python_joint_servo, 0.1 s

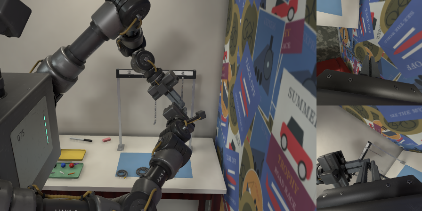R joints 59 -20 -60 64 -22 -4 -87, 517 383 404, 15 99 0, 68 -10 -73, 12. L joints 137 -3 120 130 69 -12 51, 513 407 408, 68 -10 -73, 73 -8 68, 3. Torso joints 807. Camera 442 -674 882, -1 91 -41, 100 2 1
right.servo_j([1.027, -0.357, -1.043, 1.121, -0.384, -0.070, -1.520])
right.gripper.move(0.012)
left.servo_j([2.385, -0.049, 2.090, 2.277, 1.209, -0.216, 0.893])
left.gripper.move(0.003)
torso.move(0.807)

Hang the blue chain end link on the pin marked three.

right.servo_j([1.029, -0.357, -1.043, 1.120, -0.386, -0.068, -1.519])
right.gripper.move(0.036)
left.servo_j([2.386, -0.049, 2.091, 2.277, 1.210, -0.218, 0.893])
left.gripper.move(0.000)
